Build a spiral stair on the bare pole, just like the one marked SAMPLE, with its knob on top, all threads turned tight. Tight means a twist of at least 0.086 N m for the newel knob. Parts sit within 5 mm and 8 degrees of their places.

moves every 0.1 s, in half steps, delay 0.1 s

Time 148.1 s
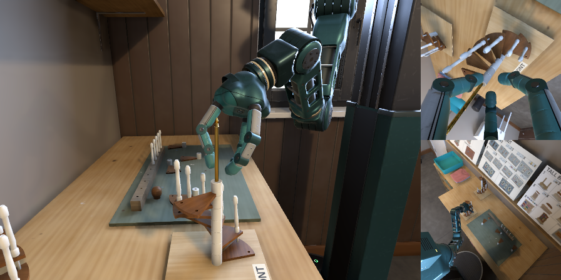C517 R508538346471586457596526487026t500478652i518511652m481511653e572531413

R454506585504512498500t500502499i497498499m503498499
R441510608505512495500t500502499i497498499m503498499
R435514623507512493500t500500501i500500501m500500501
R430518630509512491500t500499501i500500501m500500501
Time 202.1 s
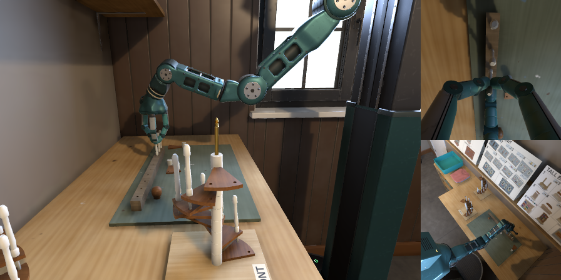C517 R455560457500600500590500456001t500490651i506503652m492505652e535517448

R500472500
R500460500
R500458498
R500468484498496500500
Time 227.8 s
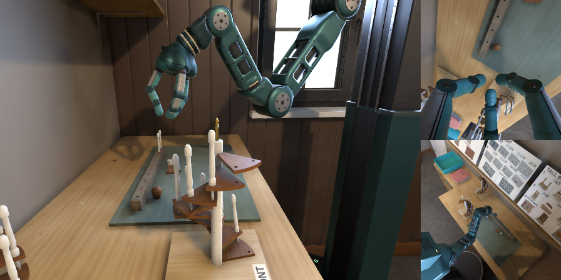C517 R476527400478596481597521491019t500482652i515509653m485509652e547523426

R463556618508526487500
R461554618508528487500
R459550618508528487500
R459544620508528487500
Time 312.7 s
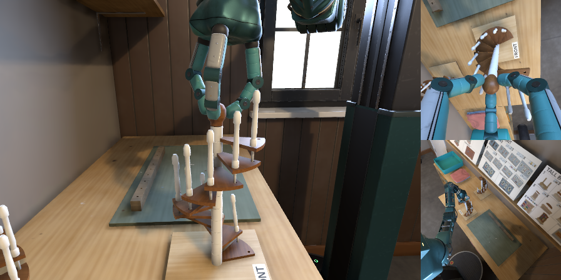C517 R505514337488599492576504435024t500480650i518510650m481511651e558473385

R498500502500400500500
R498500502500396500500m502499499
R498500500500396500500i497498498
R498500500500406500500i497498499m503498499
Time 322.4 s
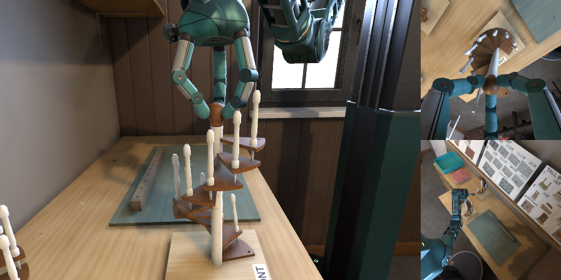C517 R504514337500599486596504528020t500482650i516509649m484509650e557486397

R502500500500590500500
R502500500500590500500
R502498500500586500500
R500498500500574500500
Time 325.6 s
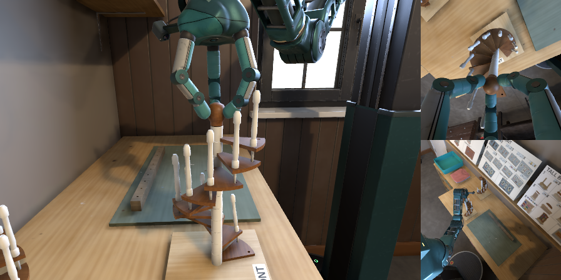C517 R504514337502599486589504546021t500481650i517510650m483510650e556487399

R502500500500586500500
R502502500500592500500
R502500498500592500500
R502500498502588500500
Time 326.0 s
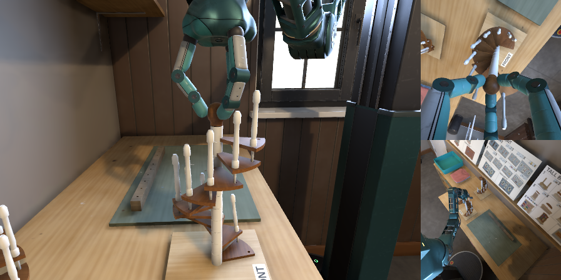C517 R504514337494599486599504487021t500481650i517510650m483510650e559483393

R502500498502580500500
R502500498500570500500
R500500498500554500500
R500500500500536500500
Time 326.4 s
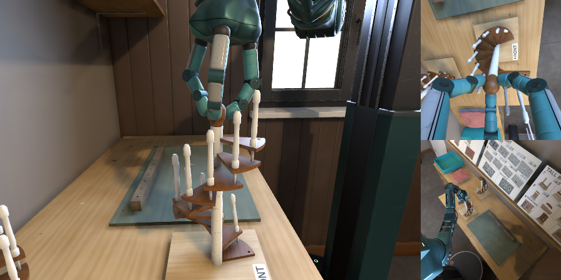C517 R504514337488599492575504434021t500481650i517510650m484509650e558473385

R500500500500520500500
hold
hold
Rt500504498i492496496m508496496
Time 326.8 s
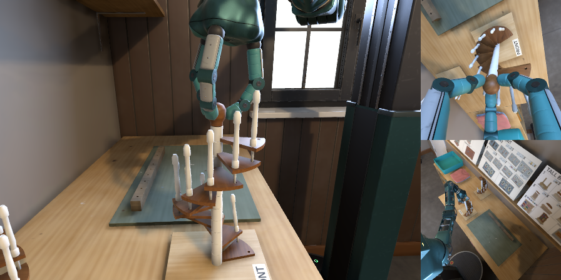C517 R504514337486599494562504422021t500481650i517510650m484509650e556468382

R500500498500498500500t500501500i497498499m503498499
R500500500500488500500t500499500i501500500m499500500
R500500500500476500500
R500502500500454500500
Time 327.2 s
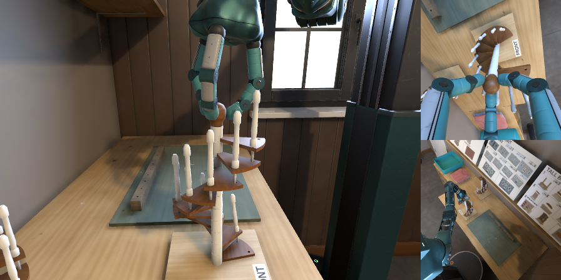C517 R504514337487599493567504426024t500480651i518510651m483510651e557469383

R498502500500432500500
R498502502502412500500
R498500502500400500500
R498500502500396500500
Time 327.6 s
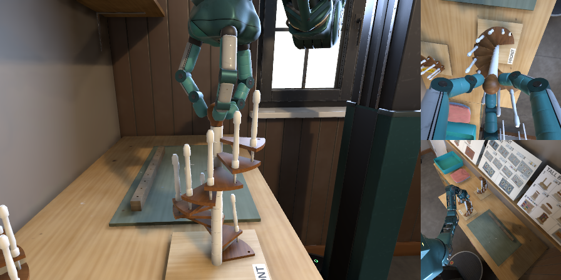C517 R504514336493599489596504471025t500479650i519511651m483510651e559479389

R496500501500396502500
R496500501500406502500t500502499
R498500500500420500500t500498502i503502502m497502502
R498500500500442500500t500500503
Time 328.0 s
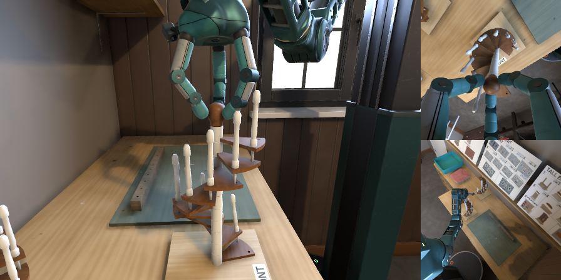C517 R504514336501599487591504542025t500480650i519511651m482510651e557486398

R498500500498464500500
R500500502498492498500t500504500
R502500502500514498500t500504498i494496498m506497498
R502500500500536500500t500502500i498499500m502499500
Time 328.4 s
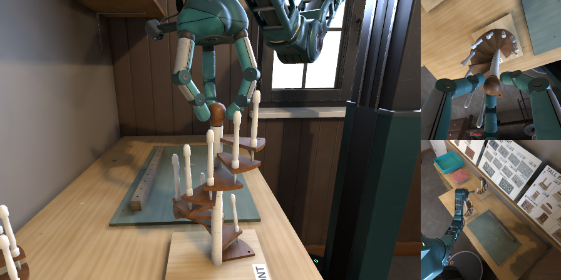C517 R504514337504599487581504558028t500481653i522512652m480512652e554487400

R502500500500552500500t500499500i496498500m504498500
R502500502500568500500t500502499i498499499m502499499
R502500502500580500500t500507497i492495496m508495496
R502500500500588500500t500511495i487493493m513493493
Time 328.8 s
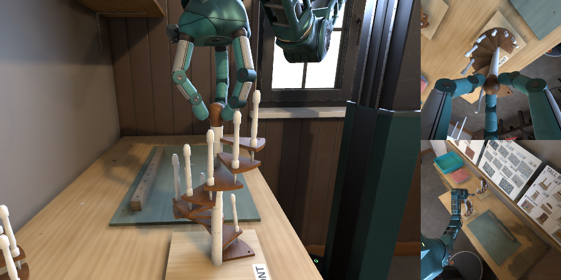C517 R504514337499599486598504520023t500481652i518511652m482510652e557486397

R502500498500592500500t500512495m513492493
R502498498500590500500t500511495
R504498498500584500500i488493494
R502498498500574500500
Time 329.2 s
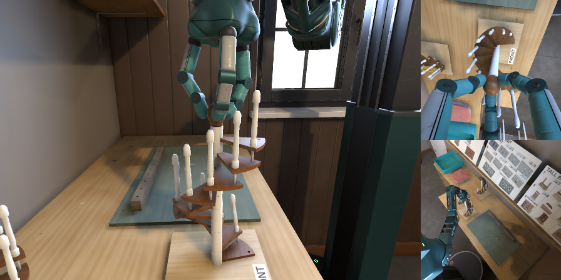C517 R504514337490599489589504455021t500483652i517510651m483510651e559480390

R502498498500562500500
R502498498500544500500
R502498498500526500500
R500498498500512500500
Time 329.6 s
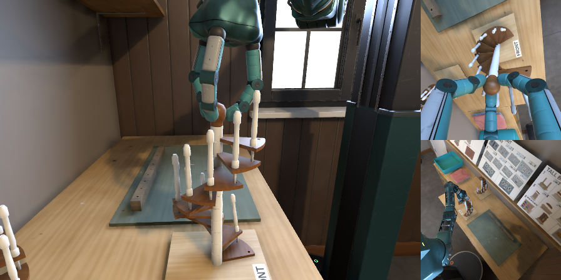C517 R504514337486599494565504424021t500482652i517510651m483510651e557470383

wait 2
Rt500508496i491495496m509495495
Rt500503499i497498499m503498499
Rt500499500i501500500m499500500
Rt500499500m499501500
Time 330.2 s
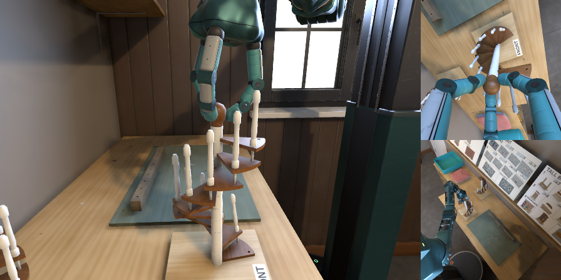C517 R504514337486599495562504422022t500482652i518510652m483510652e556468382

Rt500499500i501501500m498501500
Rt500498500i502501500m498501500
hold
Rt500498500
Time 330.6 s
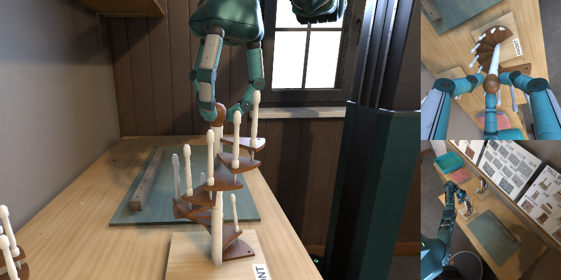C517 R504514337486599494562504422027t500479652i520511652m481511652e556468382

Rt500497500m499501500
Rt500497500m498501500
hold
Ri501500501m499501501
Rt500499500
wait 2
R502500502
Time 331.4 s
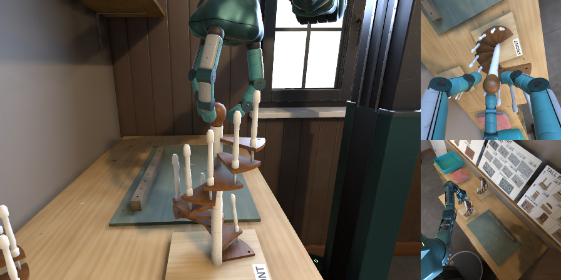C517 R504514337486599494562504422033t500475652i522513653m478512653e556468382

R502500502500496498500
R500500500500488498500
R498500500500476500500
R500500502500454500500
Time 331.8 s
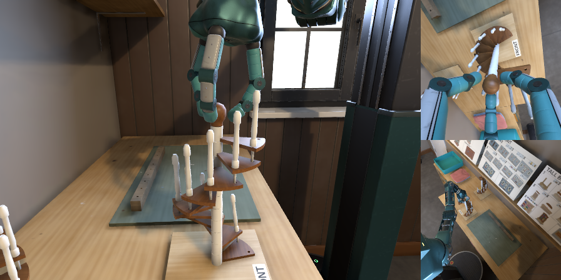C517 R504514336487599494567504426033t500475652i522513653m478512653e557469383

R500500502500432500500
R498500502500412500500
R498500502500400500500
R498500502500396500500
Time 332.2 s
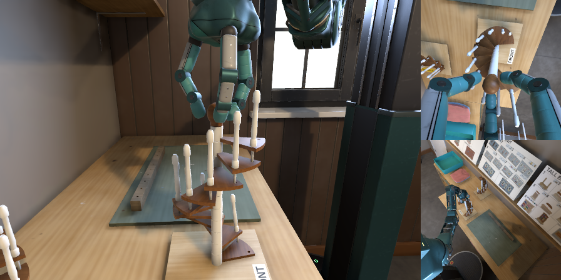C517 R504514336493599488596504472033t500475652i522513653m478512653e559479389

R496500502500398500500
R496500501500406500500
R498500500498420500500t500503500i497498500m503498500
R500500500498442500500t500505500i495497500m505497500
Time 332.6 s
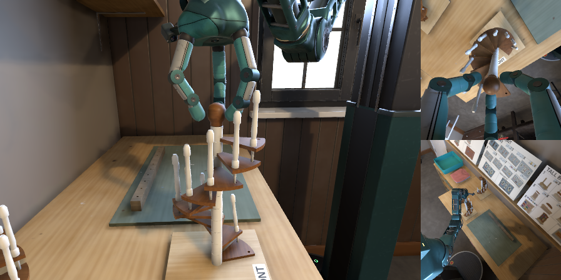C517 R504514337502599487591504542033t500475652i522512653m479512653e556486398

R500500500500464500500t500505500
R500500500500492500500t500505500i496497500m504498500
R500500500500514500500t500501499i496498498m503498498
R502502500500536500500t500504497i491495495m508495495
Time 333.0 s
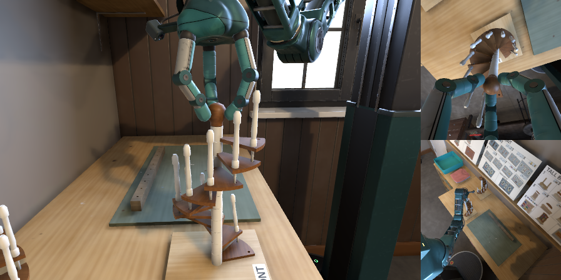C517 R504514337504599487581504559024t500481653i518511653m482510653e554486400

R502502500500552500500t500509495i486492492m513492492
R502500500500568500500t500510495i485491492m514492492
R502498500500580500500t500509496m514492493
R502498500500588500500
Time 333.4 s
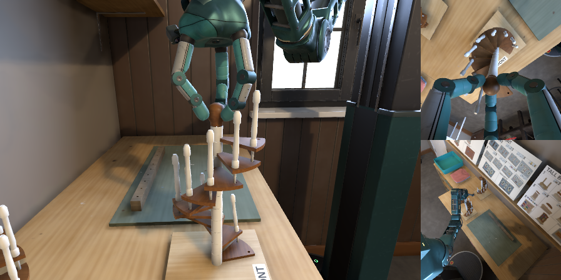C517 R504515337499599486598504520021t500481651i517510652m484509652e557486397

R502498500500592500500
R502498500500590502500
R502498500500586502500
R502498500500574500500
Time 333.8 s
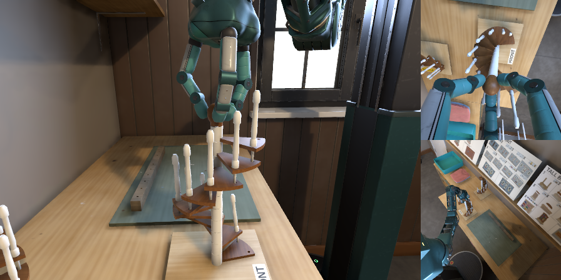C517 R504515337490599489590504456021t500481651i517510652m484509652e559480390

R502498498500562500500
R502496500500544500500
R500496500500528500500
hold
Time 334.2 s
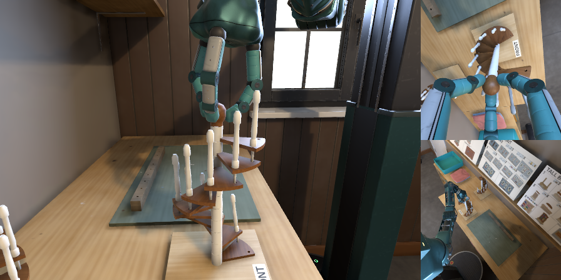C517 R504515337486599494565504424021t500481651i517510652m484509652e557470383

hold
R500498500500500500500
hold
hold
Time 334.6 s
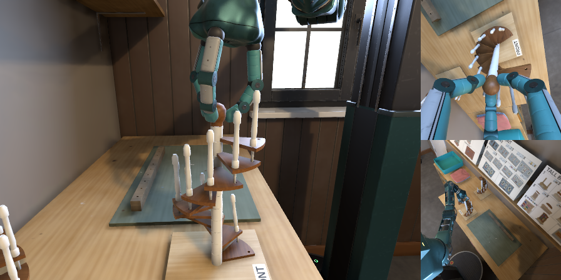C517 R504515337486599495562504422021t500481651i517510652m484509652e556468382

hold
hold
R500496500
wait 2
Rt500505499i493495497m507496497
R500496500500496500500t500501500i499500500m500500501
R500496500500488500500t500499500i501500500m499500500
R500498500500476500500t500498499i501501499m499501499
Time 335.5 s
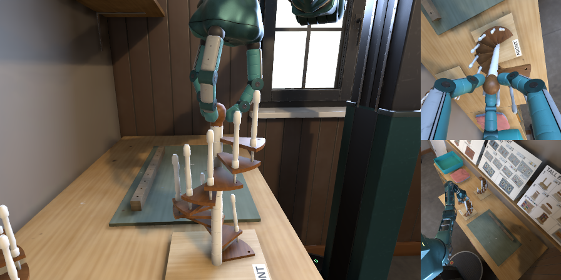C517 R504514337487599494564504423023t500480652i518511653m483510653e556468382

R500500502500454500500t500498499i501501499m498501499
R500502502500432500500t500498500
R500502502500412500500i501501500m498501500
R498500502500400500500t500499500
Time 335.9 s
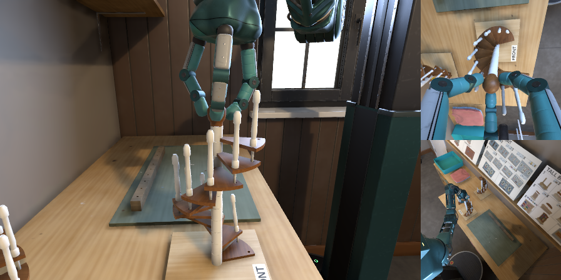C517 R504514336490599490589504454028t500478651i520511652m481511652e558476387

R496500502500396500500t500501500m499501500
R496500502500398500500t500499500i501501500m498501500
R498500502500406500500t500498501
R498500500500420500500t500500501i498499500m501499501
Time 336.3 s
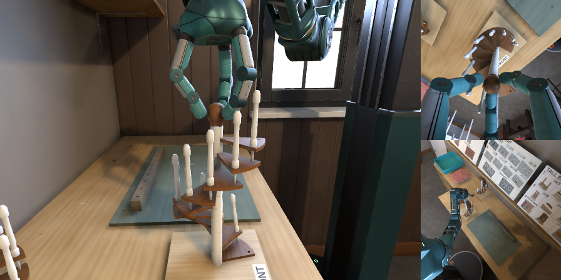C517 R504514337500599486596504528030t500477651i521512652m479512652e557485396

R498500500500442500500t500503501i496498500m503498501
R500502500500464500500t500504500
R500500500500490500500t500505500i496498500m505497500
R502500500500514500500t500501499i497498498m503498498
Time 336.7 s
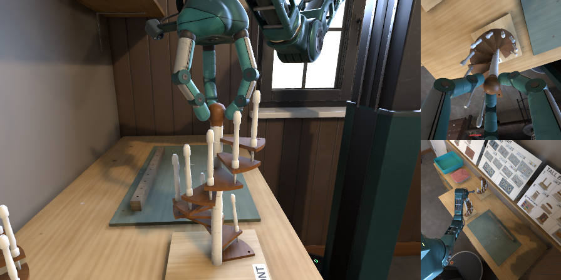C517 R504514337504599488579504561025t500480652i519511653m481511653e554486400

R502500500498536500500t500504498i493496496m507496496
R502500500498554500500t500507496i490494494m510494494
R502500500500568500500i490494495m510494495
R502498500500580500500t500508497i489493495m511493495
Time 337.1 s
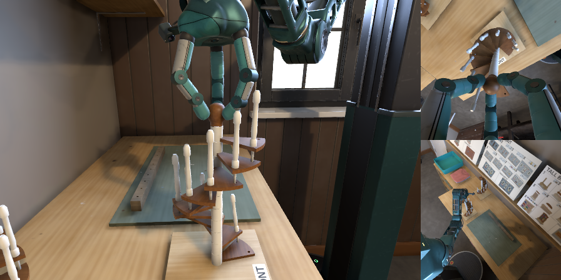C517 R504514337501599486594504534022t500482651i517510651m483510652e556487399

R502498500500588500500t500508497i487492494m513493494
R502498500500592500500t500509496m513492493
R504498499500592500500i487492493
R502498498500586500500
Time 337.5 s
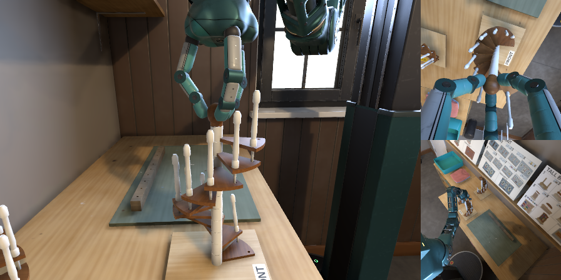C517 R504514337492599488596504471021t500482651i517510652m483510652e559482392

R502498498502574500500
R502498498502562500500
R502498498500544500500
R502498500500528500500
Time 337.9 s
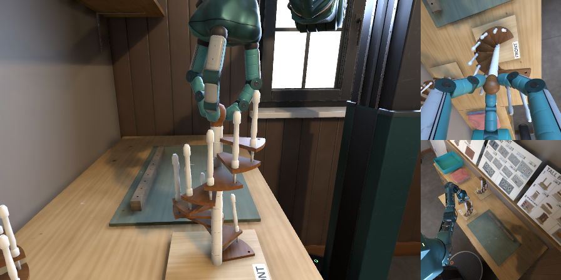C517 R504514337487599493569504427021t500482651i517510651m483510652e557471384

hold
hold
R500498500500500500500
hold
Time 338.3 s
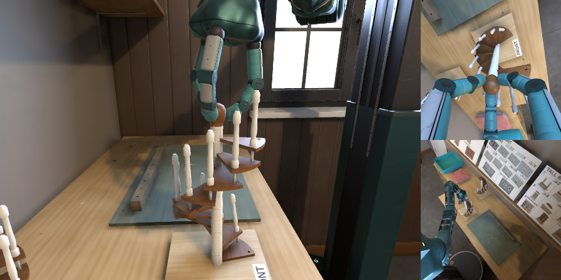C517 R504514337487599495562504422021t500482651i517510651m483510652e556468382

hold
Rt500507497i490494495m510494495
R502498500500496500500t500502499i497498499m503498499
R500498500500488500500t500499500i501500500m499500500
R500498500500476500500t500499500m499501500
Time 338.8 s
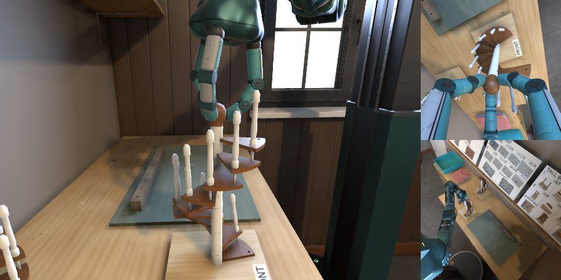C517 R504514337487599495563504422022t500481651i517510652m483510652e556468382

R500500500500454500500t500499500i501501500m498501500
R500500500500432500500t500498500i502501500m498501500
R498502502500412500500m498501500
R498502502500400500500t500499499
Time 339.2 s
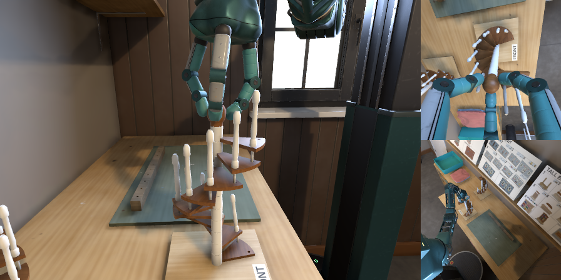C517 R504514336489599491585504447027t500478652i519511652m481511652e558476387

R498500502500396500500t500499500m498501500
R496500502500396500500t500498500
R496500502500406500500t500498501i501501500
R498500500500420500500t500501501i498499500m502499500
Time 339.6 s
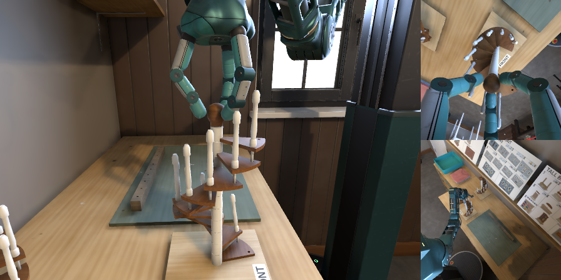C517 R504514337499599487598504520030t500477652i520512652m479512652e558486396

R500500500500444500500t500503500i496498500m504498500
R500502500500466500500t500505500
R500500500498490500500t500505500i501500500m504498500
R500500500498512498500t500499500i499499499m501499499
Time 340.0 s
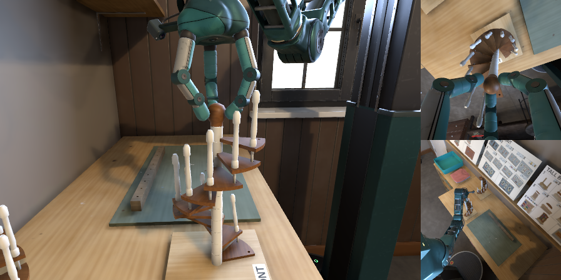C517 R504514337504599488580504560026t500479652i519511652m482511652e554486400

R502500502500536498500t500502498i493496497m506497497
R502500502500554500500t500506497i489494495m510494495
R502500500500568500500t500506497i491495496m509495496
R502500500500580500500t500506498i491495496m509494496
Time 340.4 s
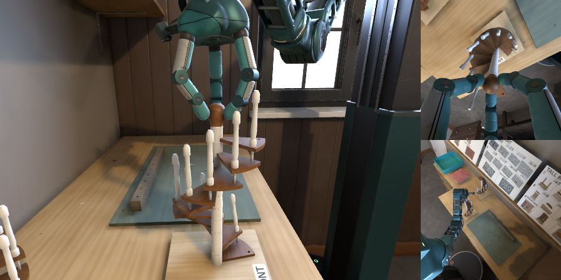C517 R504514337502599486591504540023t500480652i518510652m483510652e556487399

R502500500500588500500t500507497i489494495m511494495
R502498500500592500500t500509496i488493494m512493494
R502500498502590500500t500510496i486492494m513492493
R502500498502584500500
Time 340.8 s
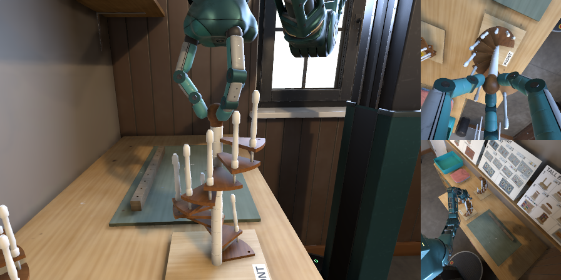C517 R504514337495599486599504487022t500481652i517510651m483510652e559482392

R502498500500574502500i487492493m513492493
R502498498500562502500
R500498498500544500500
R500498500500528500500t500508496i489493494m511493494
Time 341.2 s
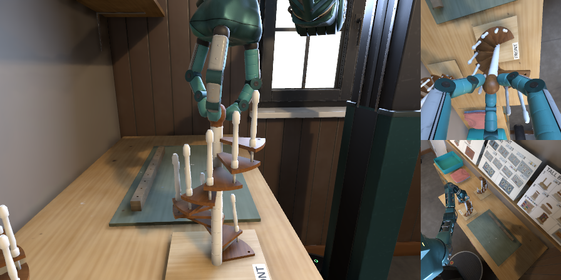C517 R504514337487599493572505430022t500481652i517510652m483510652e557472384

Rt500509496i488492494m512492494
Rt500508496i489493494m511493494
Rt500506497i491495496m508494496
Rm508494496
Rt500505498i493496497m506496497
